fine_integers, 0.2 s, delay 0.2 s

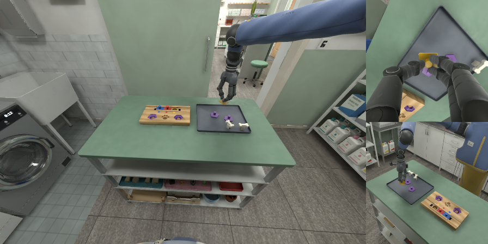R 886 -230 116, 1 0 -100, -81 -59 0, 6, tips 0 -15 177, 15 14 178, -15 13 178. Base. Camera 141 0 556, 74 4 -67, 6 -100 0
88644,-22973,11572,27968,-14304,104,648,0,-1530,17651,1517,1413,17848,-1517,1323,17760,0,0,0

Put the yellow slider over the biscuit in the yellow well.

87105,-12650,11572,30617,-7231,36,0,0,-670,17362,1517,532,17559,-1517,840,17575,0,-2,-1
